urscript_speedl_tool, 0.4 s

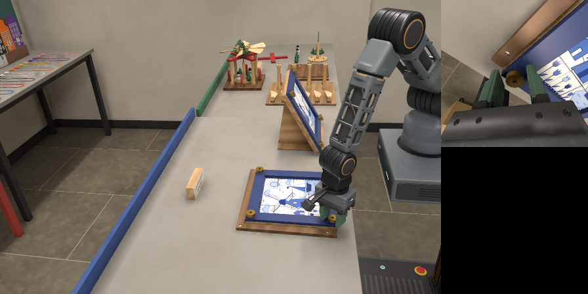R 253 733 830, 0 100 0, -69 -1 72, 38. Base. Camera 775, -4 50 87, 100 9 0

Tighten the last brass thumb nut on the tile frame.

speedl(in_tool([-0.074, -0.015, -0.178, 0.00, 0.01, -0.14]), a=5)
rq_move(88)
set_base([0.000, 0.000, 0.000])
